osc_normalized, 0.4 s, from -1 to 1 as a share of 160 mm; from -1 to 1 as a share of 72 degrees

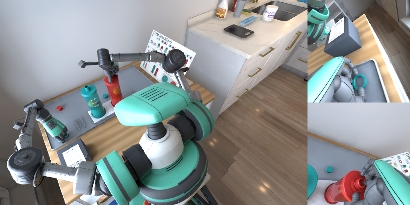R 568 -20 221, -1 -1 -100, 89 -45 0, 29, tips 16 16 107, 16 77 107, 7 44 72, -10 40 63, -21 39 57. L 541 358 8, 8 1 -100, 96 26 8, 20, tips 17 -22 107, 17 -69 108, 6 -45 64, -10 -42 57, -22 -41 52. Base. Camera -116 193 786, 53 -39 -75, -61 -79 -2

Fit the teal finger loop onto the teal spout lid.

[-0.001, 0.001, 0.247, 0.000, 0.000, 0.000, 0.40, 0.000, 0.000, 0.000, 0.000, 0.000, 0.000, 0.000, -0.002, 0.013, -0.001, 0.007, 0.014, 0.004, 0.001, 0.008, 0.001, 0.002, 0.157, 0.000, 0.000, 0.000, 0.90, 0.000, 0.000, 0.000, 0.000, 0.000, 0.000, 0.000, 0.000, 0.000, 0.000, 0.000, 0.000, 0.000, 0.000, 0.000, 0.000, 0.000, 0.000]
